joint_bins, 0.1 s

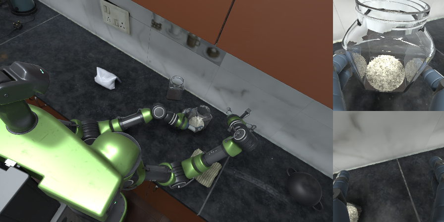R joints 50 36 105 -119 101 -104, 596 -610 1084, 76 -31 -58, -38 -93 0, 126, tips 0 -75 146, 12 74 147, -12 74 147. L joints -48 37 69 50 -50 55, 582 -419 952, 67 -64 -38, -69 -72 0, 85, tips 0 49 145, 12 -53 147, -12 -53 147. Torso joints 511. Camera -123 -361 1942, 56 9 -82, 37 -92 15

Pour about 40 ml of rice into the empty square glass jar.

128 128 128 128 128 128 255 128 128 128 128 128 128 128 128 128 128 128 128 128 128 128 143 128 128 128 128 128 128 128 128 128 128
